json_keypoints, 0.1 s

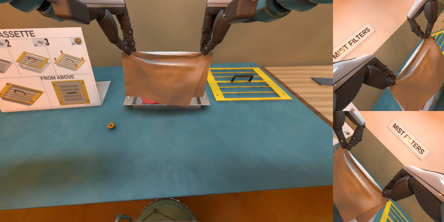R 507 -97 266, 36 10 -93, 89 25 38, 0, tips 14 38 125, 18 47 124, 4 48 126. L 508 99 266, 35 -14 -93, -86 35 -38, 0, tips 15 -39 125, 25 -48 125, 4 -49 125. Base. Head 0 50. Camera 197 0 379, 64 0 -77, 0 -100 0
{"right": {"points": [463.0, -109.5, 377.4, 497.8, -99.9, 262.6, 515.7, -95.0, 270.1], "thumb": [13.5, 38.4, 124.8], "index": [17.6, 46.6, 124.1], "middle": [3.7, 48.1, 125.5]}, "left": {"points": [466.1, 115.7, 376.8, 499.2, 102.2, 261.8, 516.4, 95.2, 269.3], "thumb": [15.4, -39.1, 125.0], "index": [25.2, -48.3, 125.1], "middle": [4.2, -49.3, 124.7]}, "base": [0.0, 0.0, 0.000], "head": [0.000, 0.871]}

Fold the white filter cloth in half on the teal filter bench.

{"right": {"points": [463.0, -109.7, 377.4, 497.8, -100.3, 262.6, 515.7, -95.4, 270.1], "thumb": [16.9, 58.2, 117.3], "index": [19.7, 35.2, 119.1], "middle": [4.5, 42.2, 122.3]}, "left": {"points": [466.1, 116.1, 376.9, 499.2, 102.6, 261.9, 516.4, 95.6, 269.5], "thumb": [16.8, -60.2, 116.1], "index": [19.8, -35.8, 119.1], "middle": [4.7, -43.9, 122.0]}, "base": [-2.9, 0.0, 0.000], "head": [-0.002, 0.872]}
